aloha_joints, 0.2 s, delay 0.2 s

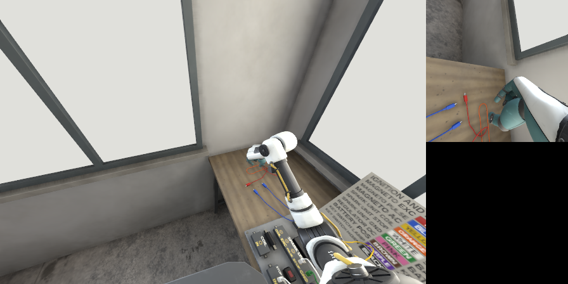R joints 18 32 111 40 -93 -43, 493 -364 203, 15 -34 -93, 65 75 -17, 13, tips 15 27 124, 15 67 125, 7 43 74, -10 40 66, -22 39 59. Torso joints 442. Base. Camera 84 -40 738, 75 -19 -63, -25 -97 -1
[0.317, 0.550, 1.943, 0.704, -1.623, -0.748, 0.14, 0.015, 0.027, 0.124, 0.015, 0.067, 0.125, 0.007, 0.043, 0.074, -0.010, 0.040, 0.066, -0.022, 0.039, 0.059, 0.442, 0.000, 0.000, 0.000]

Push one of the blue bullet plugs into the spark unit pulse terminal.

[0.033, 0.919, 1.961, 1.255, -1.171, -1.284, 0.13, 0.015, 0.027, 0.124, 0.015, 0.067, 0.125, 0.006, 0.044, 0.074, -0.010, 0.040, 0.066, -0.021, 0.039, 0.059, 0.442, 0.000, 0.000, 0.000]
